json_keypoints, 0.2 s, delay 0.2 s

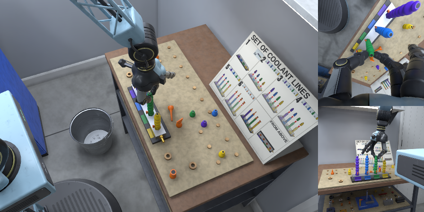R 581 45 186, 11 6 -99, 88 46 12, 10, tips 0 -18 175, 30 107 170, 0 15 177, -30 111 168. Base. Camera 298 -450 957, 30 47 -83, 84 -54 0
{"arm": {"points": [568.0, 37.0, 305.1, 567.5, 37.9, 184.2, 593.8, 51.5, 187.8], "thumb": [0.0, -18.1, 174.8], "index": [30.3, 106.8, 170.0], "middle": [0.0, 15.1, 177.5], "ring": [-30.3, 111.5, 167.8]}, "base": [0.0, 0.0, 0.000]}

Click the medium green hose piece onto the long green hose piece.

{"arm": {"points": [566.8, 37.8, 309.7, 565.3, 38.4, 188.5, 594.5, 53.5, 192.8], "thumb": [0.0, -20.3, 175.3], "index": [30.3, 108.4, 169.7], "middle": [0.0, 16.1, 177.5], "ring": [-30.3, 112.9, 166.9]}}
